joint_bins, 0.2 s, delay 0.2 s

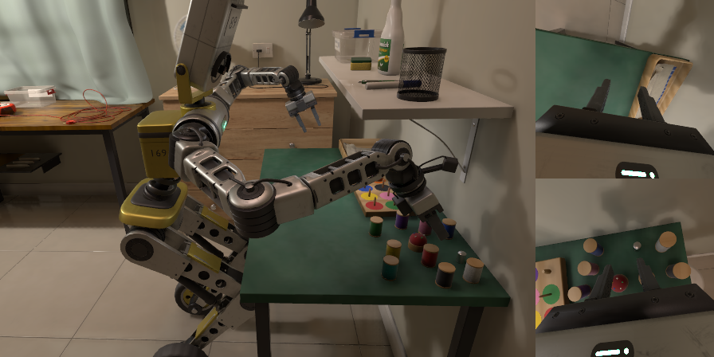R joints 79 59 -68 85 69 -70 24, 602 -372 790, 57 1 -82, 2 -100 0, 42. L joints 134 76 -118 127 -91 78 -43, 408 294 830, 42 -3 -91, 90 -6 42, 49. Torso joints 175. Base. Camera 246 -1012 1212, -1 91 -42, 100 0 -3

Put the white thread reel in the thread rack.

133 124 123 97 139 135 101 97 128 128 128 128 128 128 128 114 128 128 128 128
